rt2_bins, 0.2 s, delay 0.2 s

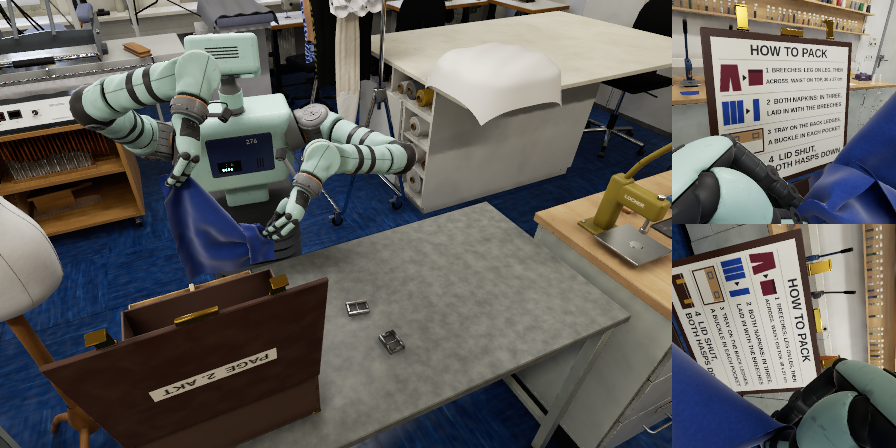R 547 -133 533, 6 -55 -83, 99 12 -1, 0, tips 10 36 104, 18 38 104, 3 40 106. L 536 20 374, -1 -76 -64, -100 2 0, 0, tips 11 -31 106, 18 -42 105, 4 -41 106. Base. Camera 1261 -24 935, -77 20 -61, 27 96 -2

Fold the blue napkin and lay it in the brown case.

0 128 128 128 128 128 128 255 128 128 128 128 128 128 128 128 128 128 128 128 128 128 128 255 128 128 128 128 128 128 128 128 128 128 128 128
